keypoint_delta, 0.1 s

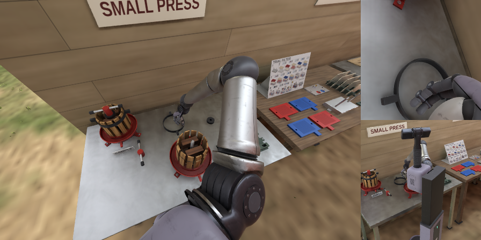R 0 605 441, 26 94 -24, -71 35 60, 21, tips 13 23 104, 20 56 105, 6 56 105, -9 34 55. Base. Head -40 52. Camera 711, 0 79 61, 100 0 0

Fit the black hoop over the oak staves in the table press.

R511534521494495484498500498t500501500i500500500m500500500r500500500 B500500500
